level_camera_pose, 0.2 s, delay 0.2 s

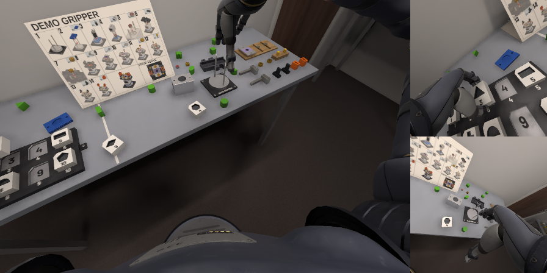R 49 220 388, 0 100 0, -15 0 99, 96, tips 15 -12 123, 21 106 124, 4 106 125, -13 107 122, -28 104 102. L -609 410 230, 1 100 -1, 56 -1 -83, 52, tips 15 -13 125, 24 -80 125, 6 -80 125, -10 -43 56, -22 -42 51. Base. Camera 506, 0 84 55, 100 0 0
R512555347500600500485500599096t500500500i500500500m500500500r500500500l500500500 L348602307501600499556499417052t500500500i500500500m500500500r500500500l500500500 B500500500

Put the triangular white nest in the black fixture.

L341616307500600499552500415037t502472494i499516498m500514497
